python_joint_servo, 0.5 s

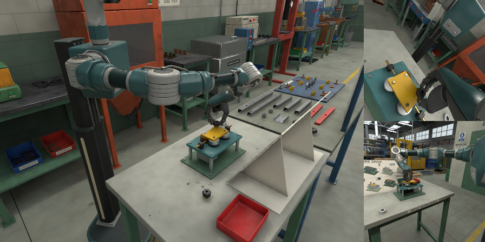R joints 89 19 -92 60 121 -110 -125, 542 -55 144, 0 1 -100, -99 17 0, 20, tips 15 28 124, 23 64 125, 6 61 125, -10 42 56, -22 42 51. Torso joints 720. Base. Camera 584 -860 566, -20 86 -46, 98 21 -3
arm.servo_j([1.558, 0.328, -1.610, 1.045, 2.106, -1.912, -2.180])
arm.gripper.move(0.020)
arm.move_thumb(0.015, 0.028, 0.124)
arm.move_index(0.023, 0.064, 0.125)
arm.move_middle(0.006, 0.061, 0.125)
arm.move_ring(-0.010, 0.042, 0.056)
arm.move_little(-0.022, 0.042, 0.051)
torso.move(0.720)
base.move(0.000, 0.000, 0.000)

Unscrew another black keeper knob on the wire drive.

arm.servo_j([1.703, 0.191, -1.880, 1.116, 1.948, -2.014, -2.951])
arm.gripper.move(0.005)
arm.move_thumb(0.018, 0.042, 0.120)
arm.move_index(0.022, 0.055, 0.122)
arm.move_middle(0.006, 0.053, 0.121)
arm.move_ring(-0.011, 0.043, 0.056)
